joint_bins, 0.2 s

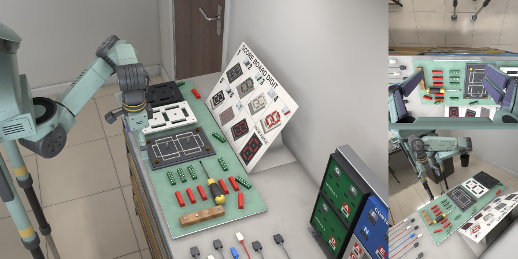R joints -37 109 54 121 53 108 83, 498 -161 219, 0 0 -100, 0 100 0, 120. Torso joints 618. Base. Camera 334 -1081 1115, 26 69 -67, 94 -34 0

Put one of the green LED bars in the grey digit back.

127 128 129 128 128 127 125 255 128 128 128 128
